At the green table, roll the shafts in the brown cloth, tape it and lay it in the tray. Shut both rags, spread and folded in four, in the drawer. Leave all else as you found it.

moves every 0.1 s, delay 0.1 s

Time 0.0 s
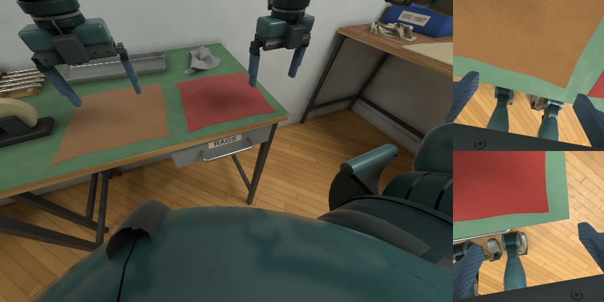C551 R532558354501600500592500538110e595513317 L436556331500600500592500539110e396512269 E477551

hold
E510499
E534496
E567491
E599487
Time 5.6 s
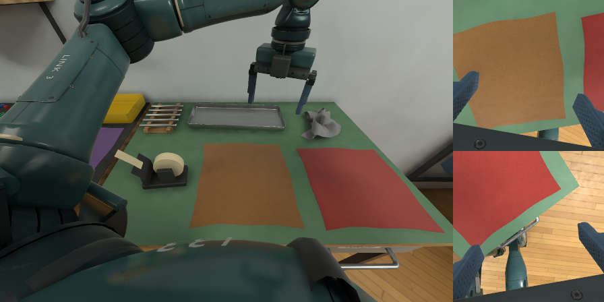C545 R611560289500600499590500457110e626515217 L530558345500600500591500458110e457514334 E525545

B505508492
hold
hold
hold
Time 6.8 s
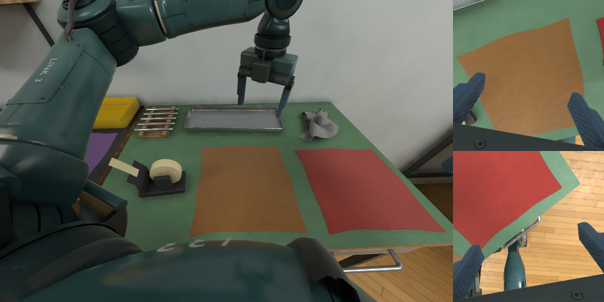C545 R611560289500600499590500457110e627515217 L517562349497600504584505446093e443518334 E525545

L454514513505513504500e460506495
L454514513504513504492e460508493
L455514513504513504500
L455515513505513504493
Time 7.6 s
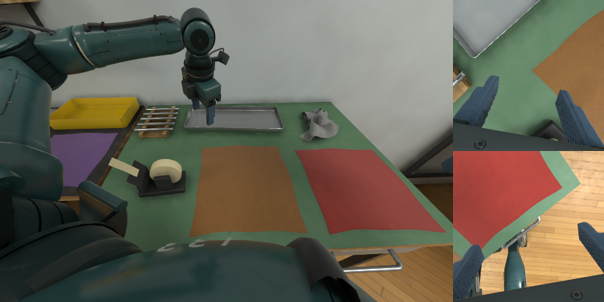C545 R611559289500600499590500457110e627515217 L478575360493597521556522420063e408528325 E525545

L455514513504513504500e465512476
L455514513504513504493
L456514513505514504500
L455515512505514504492
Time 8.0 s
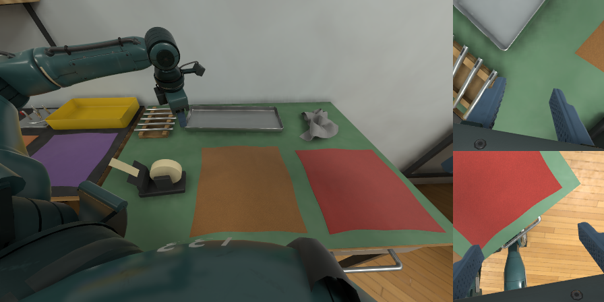C545 R611560289500600499590500457110e627515217 L458581366493595530537530412049e394534314 E525545

L455514513505513503500
L456513513505513503494
L457513512505513504500
L460513511504512503497
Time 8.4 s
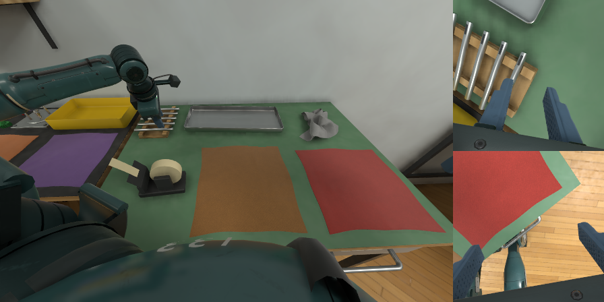C545 R611560289500600499590500457110e627515217 L439587371495592538517538409035e384541300 E525545

L470510508503508502500
L481506505502505502500
L491502503
hold
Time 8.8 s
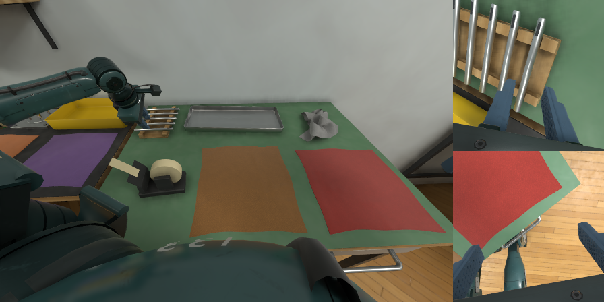C545 R611560289500600499590500457110e627515217 L427591374497591542505542409032e380543295 E525545

hold
hold
hold
L501503501500501500500
L501508503
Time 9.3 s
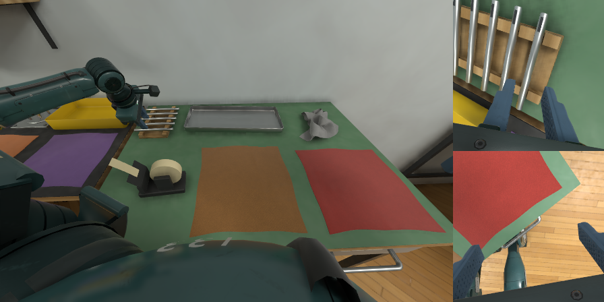C545 R611560289500600499590500457110e627515217 L427591375497591542505542409032e380543295 E525545

L501514507
L501518509501500499497
L502520510501501499500
L502520510
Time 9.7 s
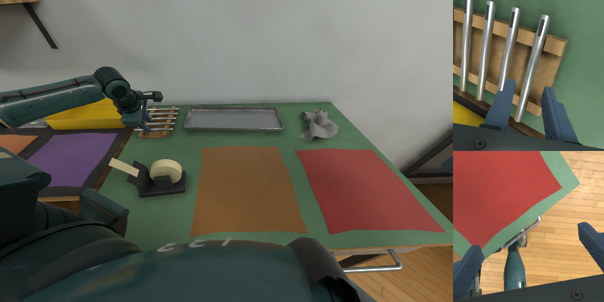C545 R611560289500600499590499457110e627515217 L428598378498591542504543410029e382542297 E525545

L501516508
L501510505
hold
L500501500
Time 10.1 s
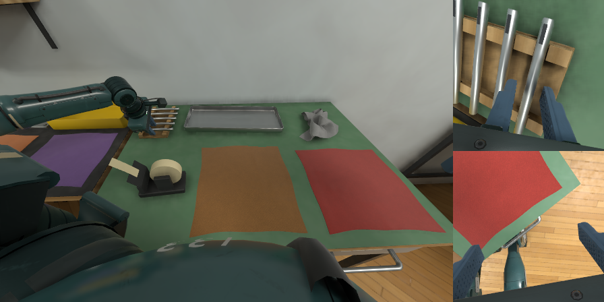C545 R611560289500600499590499457110e627515217 L428603380498591542504542410029e383542299 E525545

hold
hold
L500500500500500500471
hold
hold
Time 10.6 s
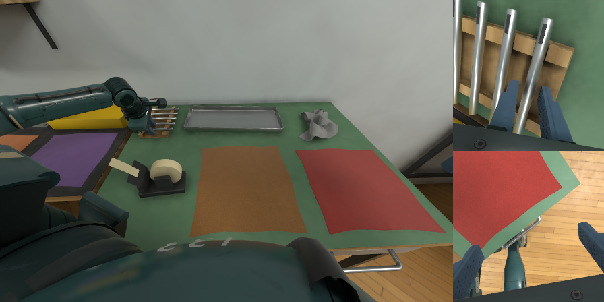C545 R611560289500600499590500457110e627515217 L428603380498590543504543410014e383542299 E525545

hold
hold
hold
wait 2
L500493499
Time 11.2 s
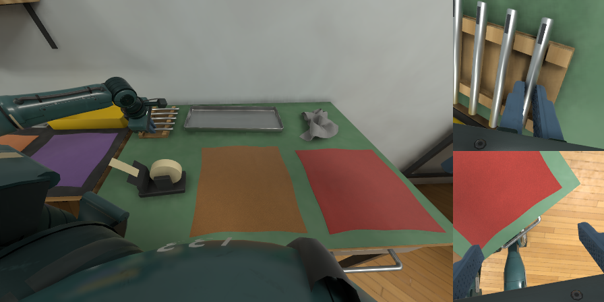C545 R611560289500600499590500457110e627515217 L428603380498590543504543410011e383542299 E525545

L501486497
L504475494
L509469492499500499500
L522476489497500499500
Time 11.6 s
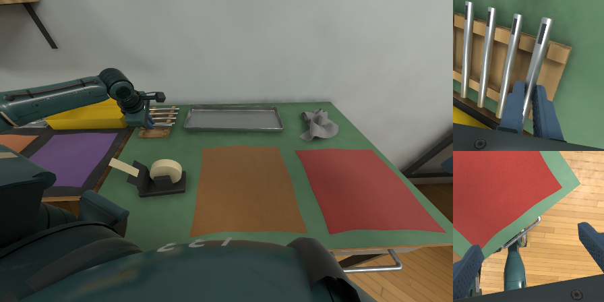C545 R611560289500600499590499457110e627515217 L430594378498591542504542409011e382542298 E525545

L536489486496500500500
L542498485495501500500
Re500500499 L542501486495501500500e516490524
L543501486495501500500e519488525
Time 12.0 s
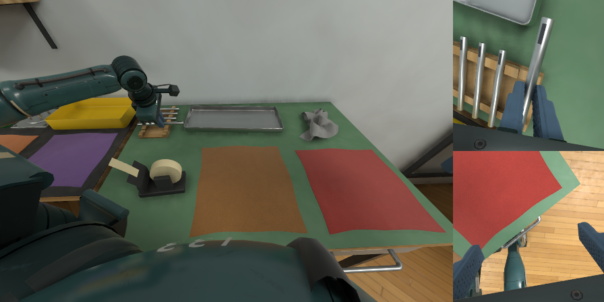C545 R611560289500600499590499457110e627515217 L447591372499593536504536407011e388539307 E525545

L543500486496501500500e521489525
L543501485496500500500e523491525
L542501485495500499500e526492525
L543501485495501499500e527492524
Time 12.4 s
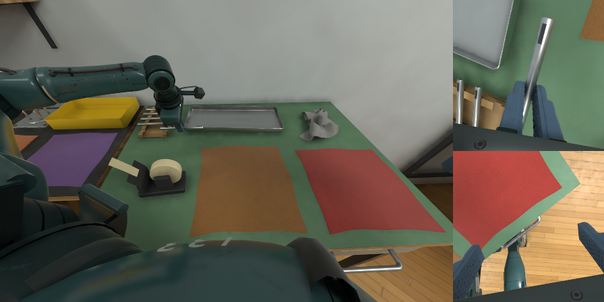C545 R611559289500600499590499457110e626515217 L465592365499596529503530405011e398535318 E525545

L542501485495501500500e529491523
L542501485496501500500e531493522
L541501483496500499500e533494520
L539502477495500499500e531494517
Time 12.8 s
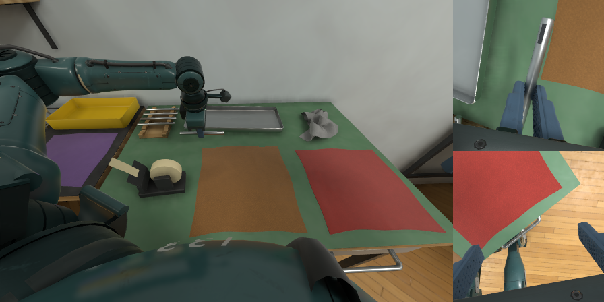C545 R611560289500600499590499457110e626515217 L483592358499597523503523403011e411532327 E525545

L535503472494501499500e528497514
L530504467493501500500e523497511
L526505463493500500500
L525505462494500499500
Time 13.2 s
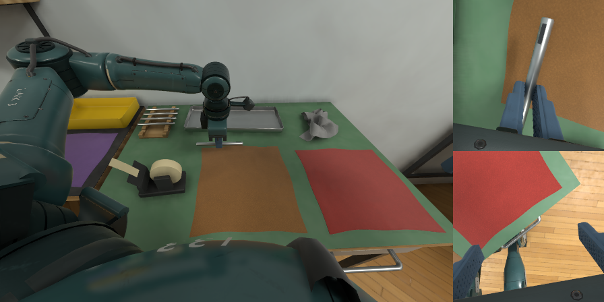C545 R611560289500600499590499457110e626515217 L497594345500599514502514401011e423530332 E525545

L525505462494500499500
L525505462494500500500
L524506462493500500500
L522511467494500499500e524504506
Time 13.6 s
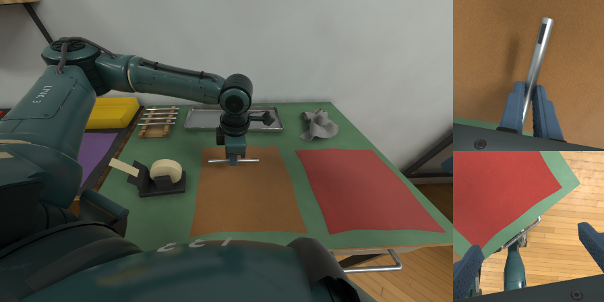C545 R611560289500600499590499457110e626515217 L507597328500600505503505400011e434531336 E525545

L517517474495500499500e523505504
L509517486
L503514495
L500508500
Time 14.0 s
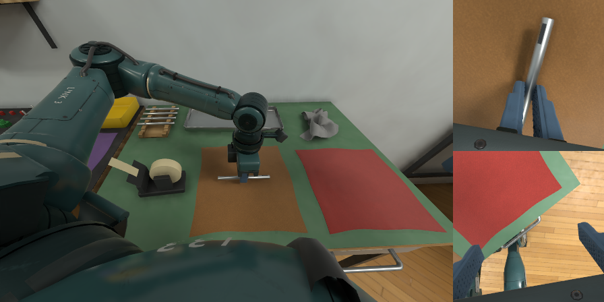C545 R611559289500600499590500457110e626515217 L512603321500600500503500400011e440533337 E525545

hold
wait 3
L500500500
L501501500
L501502500
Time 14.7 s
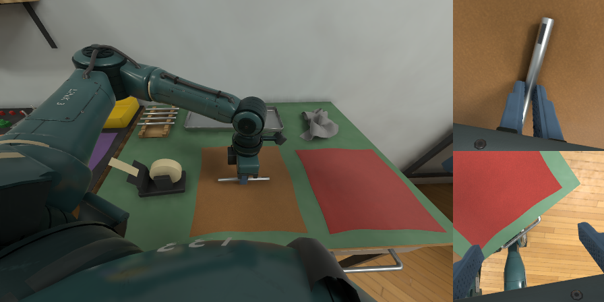C545 R611559289500600499590500457110e626515217 L512604321501600500503500400011e440534337 E525545

L500502500
L500502500
L500502500
L500503500500501501500
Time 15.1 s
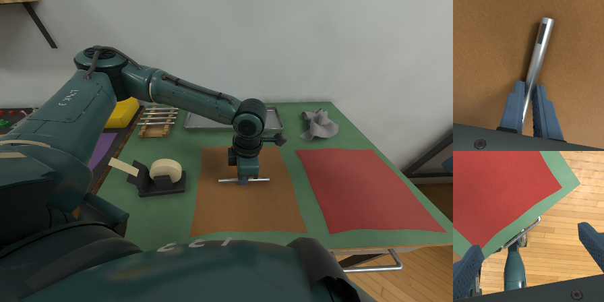C545 R611559289500600499590500457110e626515217 L512605321501600500503500400011e441535337 E525545

hold
L500502500500500500500
L500502500
L500503500
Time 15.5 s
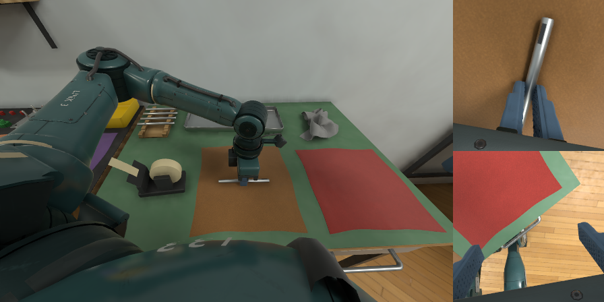C545 R611559289500600499590500457110e626515217 L512606321500600500502500400011e441535338 E525545

L500500500
hold
hold
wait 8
L500500500500500500510
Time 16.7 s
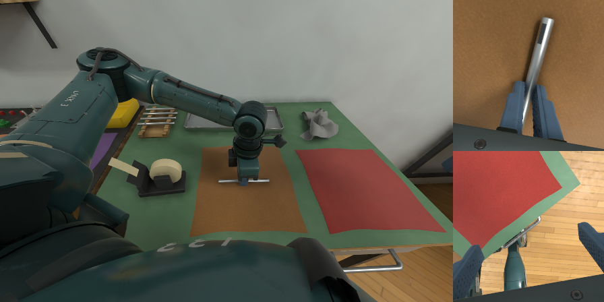C545 R611559289500600499590500457110e626515217 L512606321500600500502500400011e441535338 E525545

L500500500500500500507
hold
hold
hold
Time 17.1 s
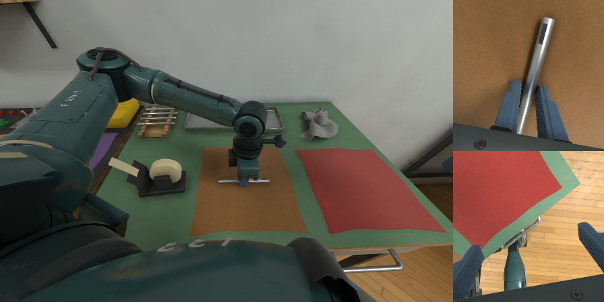C545 R611559289500600499590500457110e626515217 L512606321500600500502500400018e441535338 E525545

hold
hold
hold
L500493500
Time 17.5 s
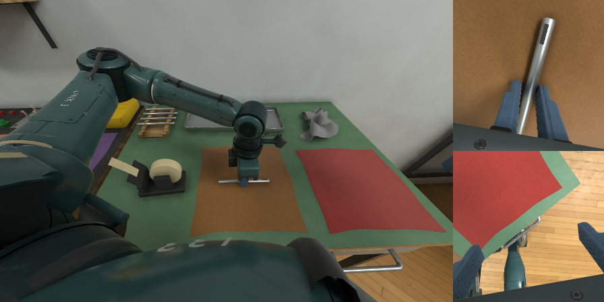C545 R611559289500600499590500457110e626515217 L512606321500600500502500400018e441535338 E525545

L499485500500500500503
L496475505501500500500
L492470512502500500500
L483476524503500500500
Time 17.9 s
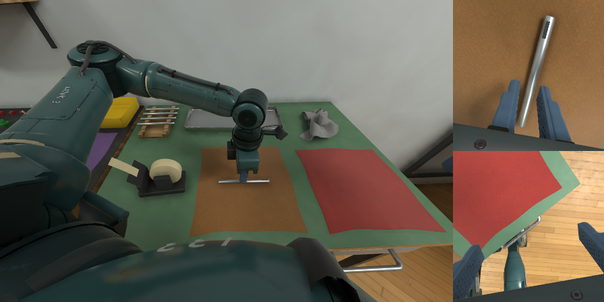C545 R611559289500600499590500457110e626515217 L511596323500600502502502400021e438531337 E525545

L476488534505500500503
L473494540506499500500
L472495540506500501500e473497491
L472495540506500501500
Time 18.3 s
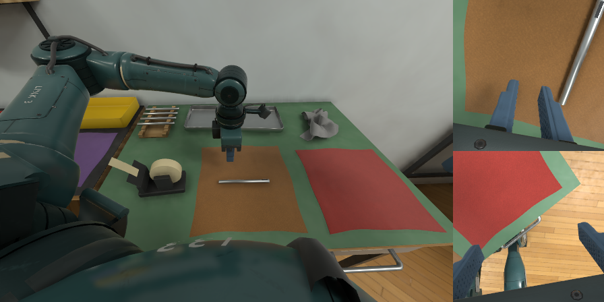C545 R611559289500600499590500457110e626515217 L500592339500600509502509400024e425530333 E525545

L473495540507500500503
L472495539507500500500
L470495538507500501500
L465497532506499501500
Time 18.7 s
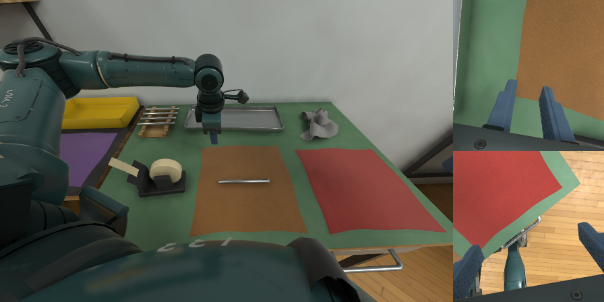C545 R611559289500600499590500457110e626515217 L487590357500598519502519402027e415531329 E525545

L461499526505499500500e471503483
L457500521505499500500
L456499519506500500500
L456500518506500500500
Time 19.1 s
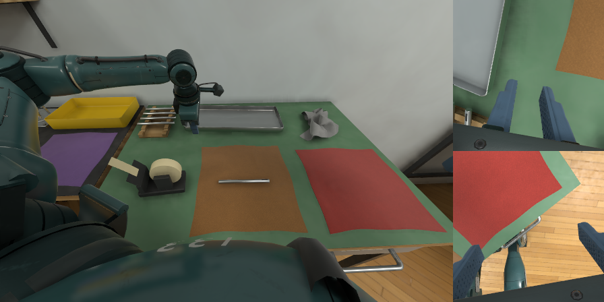C545 R611559289500600499590500457110e626515217 L469590367500596527503527404027e401533321 E525545

L456500518505499501500
L455500518505499501500
L456500518505499501500
L455501518505499500500
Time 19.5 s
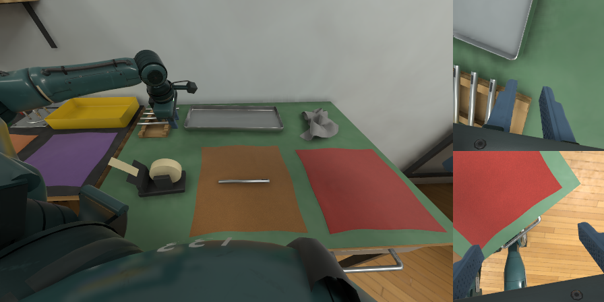C545 R611559289500600499590500457110e626515217 L450590375499594534504534406027e391538311 E525545

L456501518505499500500
L457503519505499500500
L461507520505499501500
L473519520504500501500
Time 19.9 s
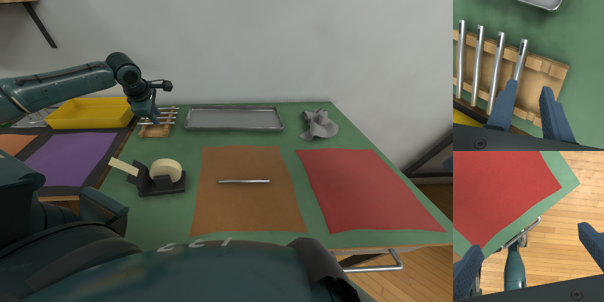C545 R611559289500600499590500457110e626515217 L432591383498591541505541409027e385541303 E525545

L486529519
L495527514
L499518509
L501509504
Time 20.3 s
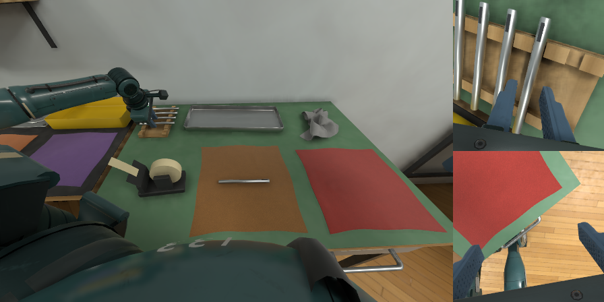C545 R611559289500600499590500457110e626515217 L428602389498591542504542409027e387541305 E525545

hold
hold
hold
L500500500500500500473
hold
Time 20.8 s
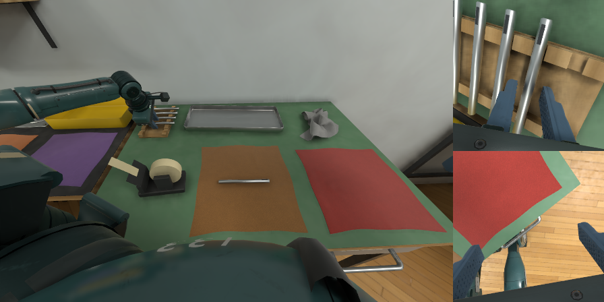C545 R611559289500600499590500457110e626515217 L428603389498591542504542409024e387541306 E525545

hold
hold
hold
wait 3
L500494499
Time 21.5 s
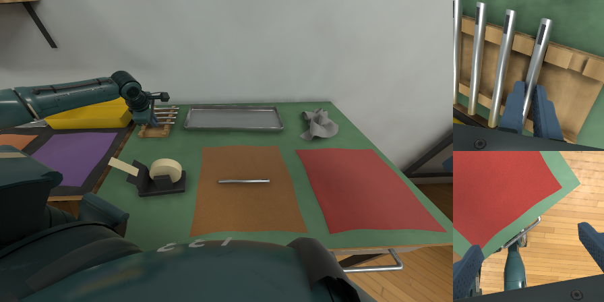C545 R611559289500600499590500457110e626515217 L428603390498591542504542410011e387541306 E525545

L500486497
L503474494
L509468491499500500500
L523476487497500499500e505493505
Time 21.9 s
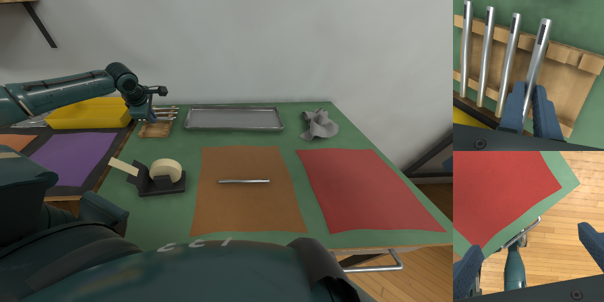C545 R611559289500600499590499457110e626515217 L430593387498591542504542409011e386541304 E525545

L535489484496500499500e509491511
L541498482496500500500e512491515
L542500481496501500500
L542501481495501500500
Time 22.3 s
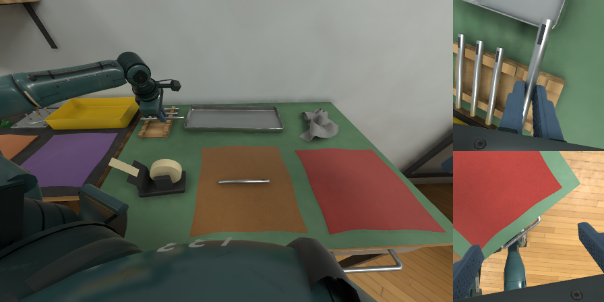C545 R611559289500600499590499457110e626515217 L446591379498593536504537407011e390537310 E525545

L541501481495500500500
L541501482495500499500
L542501482495501499500
L542501482496501500500
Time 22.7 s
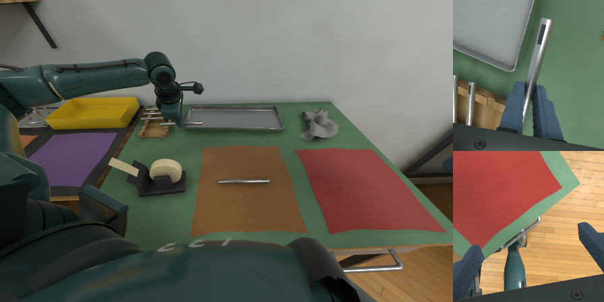C545 R611559289500600499590499457110e626515217 L464591371499596529504529404011e399535319 E525545

L542501481496501500500e527490520
L542501480495501499500
L541500480495500499500
L539502477495500500500
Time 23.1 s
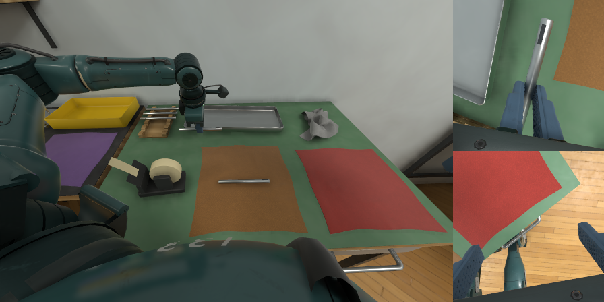C545 R611559289500600499590499457110e626515217 L482592363500597523503523403011e411531327 E525545

L536502473495501500500
L532503469494501499500
L530504465493500499500e524497510
L528504464493500499500e525497509
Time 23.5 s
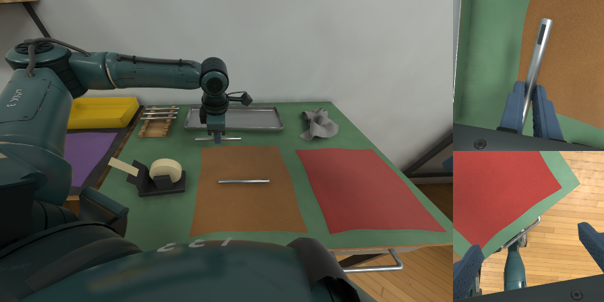C545 R611559289500600499590499457110e626515217 L496593349500599514503514401011e423531332 E525545

L527504463493500500500e524497508
L527504463493500500500
L527505464493500499500
L522513470494500499500
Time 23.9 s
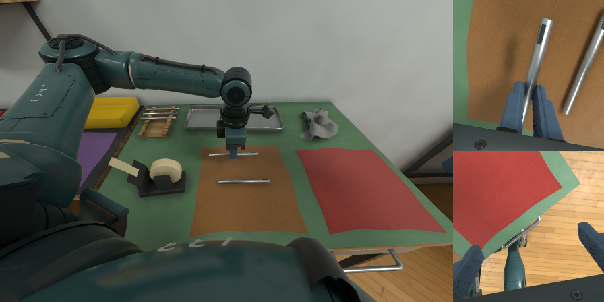C545 R611559289500600499590500457110e626515217 L508595333500600504503504400011e434530336 E525545

L516521478496500500500
L509521489498500500500
L503516497
L500508500
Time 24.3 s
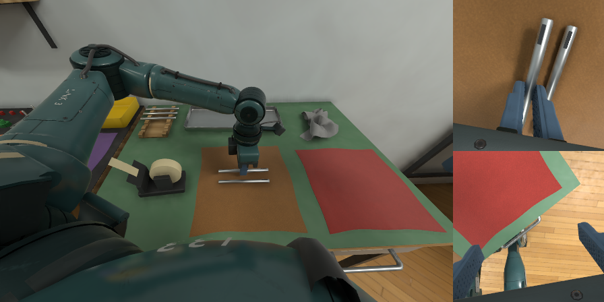C545 R611559289500600499590500457110e626515217 L513604327500600500503500400011e439535337 E525545

hold
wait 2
L500501500
hold
L499502500
